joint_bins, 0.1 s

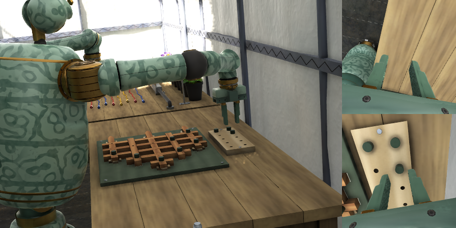R joints 104 32 -102 57 -113 98 -65, 649 -295 57, 0 0 -100, 86 -52 0, 31. L joints 111 55 -90 99 136 -119 -37, 523 303 158, 0 0 -100, 85 -53 0, 37. Torso joints 236. Base. Camera -740 -1434 515, 68 70 -23, 70 -71 -10

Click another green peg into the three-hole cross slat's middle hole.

126 128 128 127 128 126 128 73 128 128 128 128 128 128 128 85 128 128 128 128
